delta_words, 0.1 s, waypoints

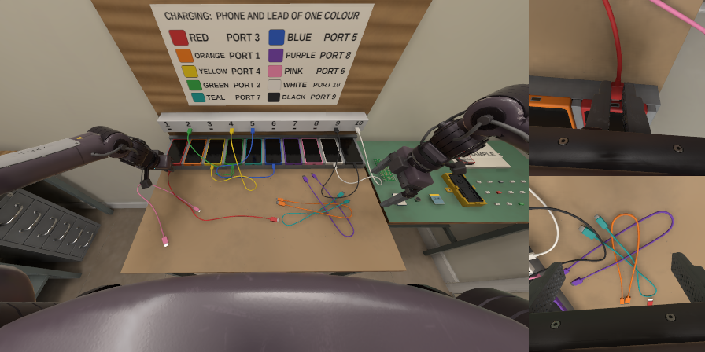R 358 462 283, -25 97 3, -12 0 -99, 110. L -400 593 445, -1 92 39, -100 0 -1, 11. Base. Head 0 55. Camera 639, 0 82 57, 100 0 0

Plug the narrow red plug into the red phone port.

R right 0 L up 2 away 4 tipaway 0 close 11 B500500499 E499499
